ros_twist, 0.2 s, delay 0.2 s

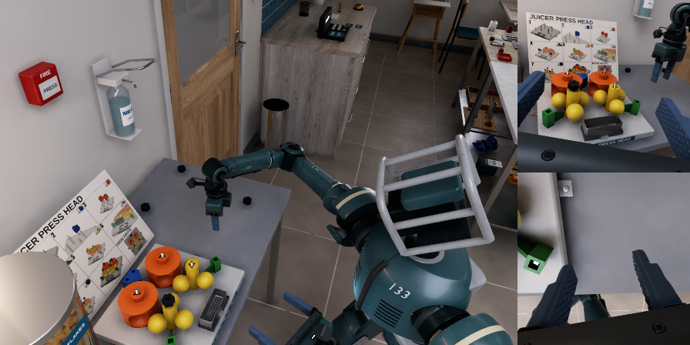R 395 -459 156, -2 -1 -100, -46 -89 2, 56. L 400 -3 301, 48 -87 -7, -88 -48 -7, 110. Base. Camera 630 425 1078, -30 -72 -62, -93 36 4

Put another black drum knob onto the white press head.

right_twist: {linear: {x: -0.147, y: -0.165, z: -0.043}, angular: {x: 0.02, y: 0.05, z: 1.18}}
right_gripper: {position: 0.056}
left_twist: {linear: {x: 0.000, y: 0.000, z: 0.000}, angular: {x: 0.00, y: 0.00, z: 0.00}}
left_gripper: {position: 0.110}
cmd_vel: {linear: {x: 0.000, y: 0.000}, angular: {z: 0.00}}
